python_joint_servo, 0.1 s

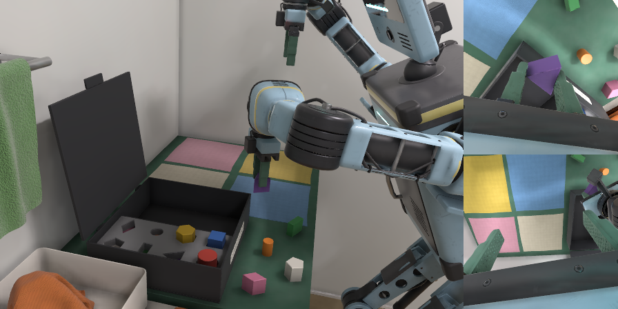R joints 160 33 -90 95 -50 108 -111, 405 -149 443, 0 0 -100, 0 100 0, 110. L joints 129 16 -98 99 100 -84 100, 460 18 159, 0 0 -100, -31 95 0, 36. Torso joints 402. Base. Camera 509 960 629, 3 -92 -40, -100 -6 6
right.servo_j([2.797, 0.571, -1.573, 1.656, -0.880, 1.893, -1.940])
right.gripper.move(0.110)
left.servo_j([2.244, 0.286, -1.706, 1.735, 1.747, -1.459, 1.738])
left.gripper.move(0.036)
torso.move(0.402)
base.move(0.000, 0.000, 0.000)

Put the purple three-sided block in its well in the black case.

left.servo_j([2.228, 0.339, -1.707, 1.705, 1.731, -1.479, 1.545])
left.gripper.move(0.024)
